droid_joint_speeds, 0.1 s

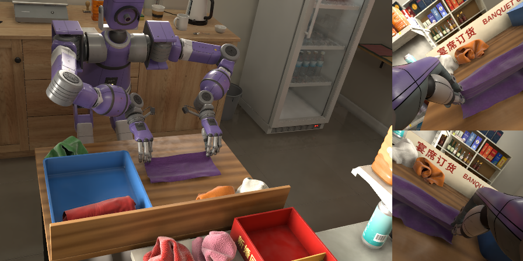R joints 122 14 -117 122 19 -95 122, 491 37 33, 39 5 -92, 92 -1 39, 0, tips 14 43 125, 20 51 126, 4 50 126, -12 47 122. L joints 103 85 -99 130 2 -43 91, 499 288 33, 39 -6 -92, -92 1 -39, 0, tips 16 -42 126, 23 -53 127, 4 -46 125, -13 -47 122. Torso joints 339. Base. Camera 1634 -404 927, -75 41 -52, 39 91 16

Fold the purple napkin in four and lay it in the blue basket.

[-0.09, -0.11, -0.09, 0.02, -0.12, -0.21, 0.04, 1.00, 0.000, 0.000, 0.000, 0.000, 0.000, 0.000, 0.000, 0.000, 0.000, 0.000, 0.000, 0.000, -0.16, 0.03, -0.06, 0.04, -0.42, -0.01, 0.33, 1.00, 0.000, 0.000, 0.000, 0.000, 0.000, 0.000, 0.000, 0.000, 0.000, 0.000, 0.000, 0.000, 0.000, 0.000, 0.000, 0.00]
